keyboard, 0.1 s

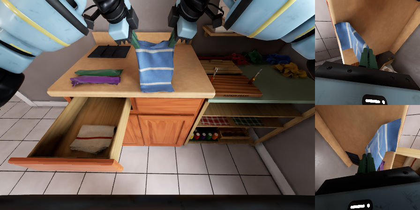R 53 143 443, -27 80 54, 2 56 -82, 2. L -80 148 442, 26 80 54, 4 -56 82, 2. Base. Head 0 49. Camera 1254, 0 75 66, 100 0 0

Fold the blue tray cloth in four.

R> d1 r3 s11 x2 L> r3 s11 x2
